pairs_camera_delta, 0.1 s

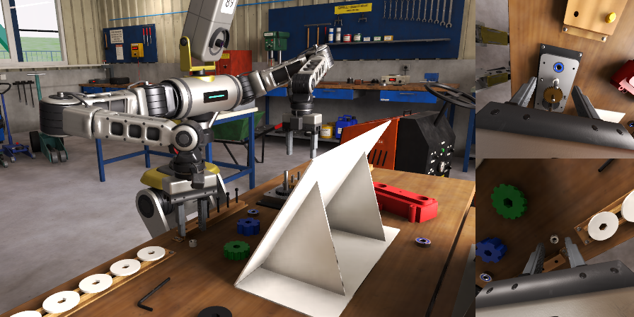R -103 154 880, 2 97 24, -85 14 -51, 40. L 196 -19 1213, 2 97 24, 80 13 -59, 70. Base. Camera 412, -2 -97 -25

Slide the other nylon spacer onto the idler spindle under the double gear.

R: position x=+0 y=+2 z=+1 rotation rx=-0.1 ry=+0.0 rz=-0.1 | L: position x=+26 y=-14 z=+48 rotation rx=+0.3 ry=+0.0 rz=+0.1 | base forward=+0 left=+0 turn_left=+0.0
